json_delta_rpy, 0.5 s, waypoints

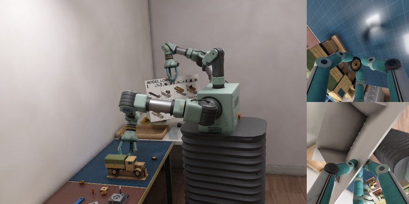R 446 -438 394, -17 20 -97, -63 73 26, 0, tips 0 -8 146, 5 5 146, -5 5 146. L 500 204 60, -4 48 -88, 18 -86 -48, 25, tips 0 16 143, 22 -7 145, -22 -7 145. Base. Camera -261 1431 704, 41 -88 -23, -91 -41 -8

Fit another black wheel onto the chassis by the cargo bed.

{"right": {"position": {"x": -0.3, "y": 1.2, "z": 2.0}, "grip": 0.19, "thumb": {"thumb_x": 0.0, "thumb_y": 23.1, "thumb_z": -15.7}, "index": {"index_x": -26.8, "index_y": -17.4, "index_z": -24.5}, "middle": {"middle_x": 26.1, "middle_y": -16.9, "middle_z": -23.1}}, "left": {"position": {"x": 15.7, "y": 53.0, "z": -22.0}, "rotation": {"roll": 19.8, "pitch": 6.5, "yaw": -0.3}, "grip": 0.07, "thumb": {"thumb_x": 0.0, "thumb_y": -0.5, "thumb_z": -0.1}, "index": {"index_x": -12.4, "index_y": 2.0, "index_z": -4.3}, "middle": {"middle_x": 12.5, "middle_y": 2.4, "middle_z": -4.3}}, "base": {"forward": 0.0, "left": -0.1, "turn_left": 0.0}}
